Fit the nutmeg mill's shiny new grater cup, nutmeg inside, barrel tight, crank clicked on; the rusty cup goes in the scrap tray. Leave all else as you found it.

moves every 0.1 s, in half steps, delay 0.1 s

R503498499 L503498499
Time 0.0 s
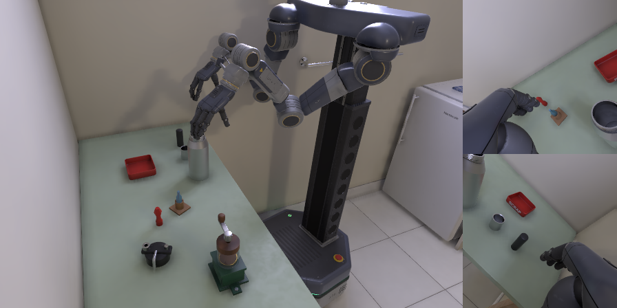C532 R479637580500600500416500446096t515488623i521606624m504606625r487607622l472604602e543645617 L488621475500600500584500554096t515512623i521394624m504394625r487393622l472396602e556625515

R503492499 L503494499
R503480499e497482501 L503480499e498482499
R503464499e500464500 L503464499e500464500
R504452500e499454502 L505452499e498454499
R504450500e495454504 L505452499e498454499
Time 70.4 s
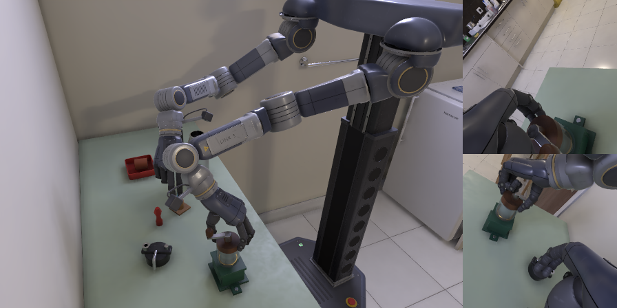C532 R467643432500600500505500400054t515512624i524581625m506582626r490540566l479539560e496603527 L502651388500600500404500530049t515485624i524422625m506421625r490460561l479460555e537592445

hold
hold
L502498504500512500500r499499499l500499499
L502500504500530500500
L502500504502560501500
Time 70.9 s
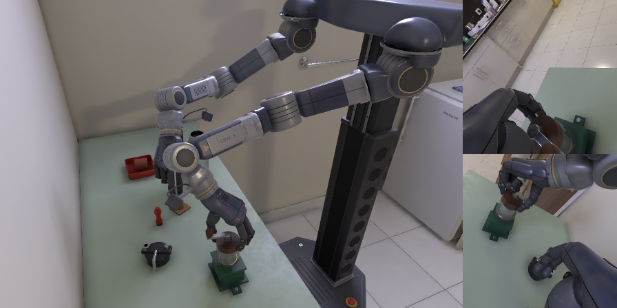C532 R467643432500600500505500400054t515512624i524581625m506582626r490540566l479539560e496603527 L502651388500600500407500536048t516485624i524422625m506421625r490460558l479460552e538594449

L502500504502590501500t500471493r500499499l500499499e541550584
L502502504500606500500
L502502504500610500500
L502502504500612500500r500498499e569558556
L502502504502612501500
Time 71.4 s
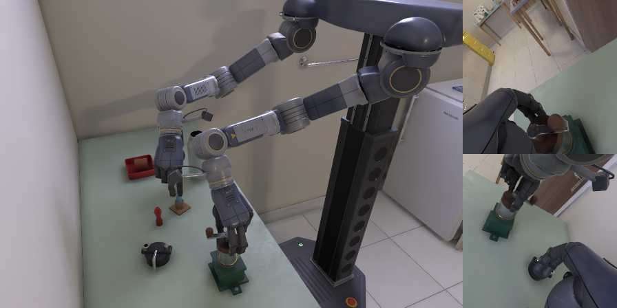C532 R467643432500600500505500400054t515512624i524581625m506582626r490540566l479539560e496603527 L502651388500600501468499595048t516485624i524422625m506421625r490459557l478459551e554609469

L503502502501608503500
L503502502499602502500
L503500502500600500500
L503500502500600500500
L503500502502602501500
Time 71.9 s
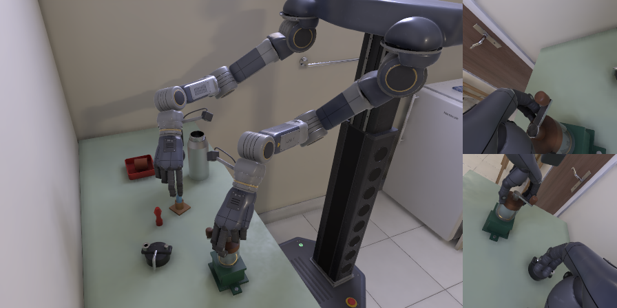C532 R467643432500600500505500400054t515512624i524581625m506582626r490540566l479539560e496603527 L502651389501600501561499579048t515485624i524422625m506421625r490457556l478459551e565620467

L503500502502606501500e486516432
L503500502502610501500
L503500502502612501500e463490413
L502500501502610501500
L502500501502610501500
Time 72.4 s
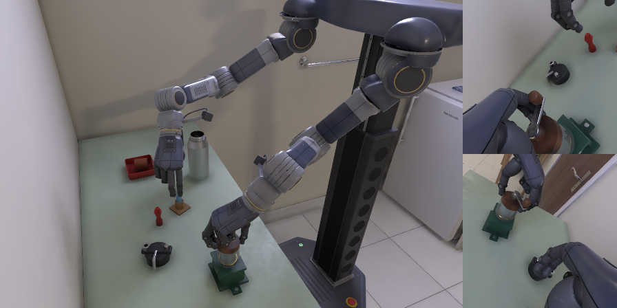C532 R467643432500600500505500400054t515512624i524581625m506582626r490540566l479539560e496603527 L502651389501600500599499490048t515485624i524422625m506421625r490457556l478459551e558621445

L502500501501610503500e466464408
L502500501499608502500
L502500501500598500500
L502500501500580500500
L502500501500552500500t500483497i499508499m500508498
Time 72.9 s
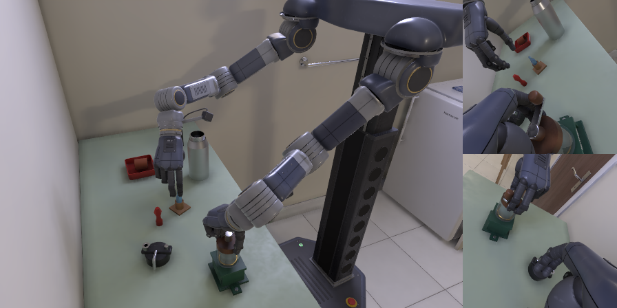C532 R467643432500600500505500400054t515512624i524581625m506582626r490540566l479539560e496603527 L502651389501600500546500411048t515486624i524423625m506422625r490457556l478459551e551611424

L502498501500522500500t500498500i500501500m500501500
L502498501499502502500t500501500i500499500m500499500
L502498501499492502500t500502500i500498500m500498500
L502500501500468500500t500503500i500497500m500497500
L501500503500428500500t500507500i500493500m500493500r500501502l500501501e508524551
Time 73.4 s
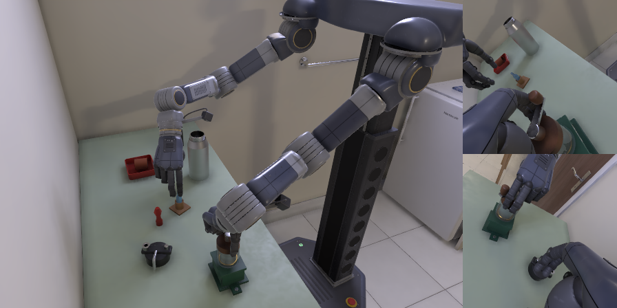C532 R467643432500600500505500400054t515512624i524581625m506582626r490540566l479539560e496603527 L502651389500600500534500406053t515488624i525421625m506420625r490457556l478459551e551611422

L501498503500402500500t500507500i499491500m500492500r500503503l500501503
L503498502500392500500t500504500i499494500m500495500r500502506
L503500502500390500500i499498500r500501504l501501505e527534590
L503500502500392500500r500500503
L502498501499392497500r500500502l500500503
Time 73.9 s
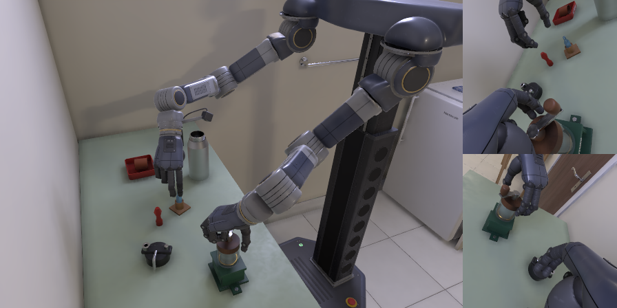C532 R467643432500600500505500400054t515512624i524581625m506582626r490540566l479539560e496603527 L502651389500600501594500466068t515495624i524412625m506412625r490460561l478460555e557620442

L502498501499392497500t500499500r500500502l500500502e535512583
L501498503498392499500r500500502l500500502
L501498503498394499500r500500502e512486572
L499500502498398499500r500500502
L499500502500400500500
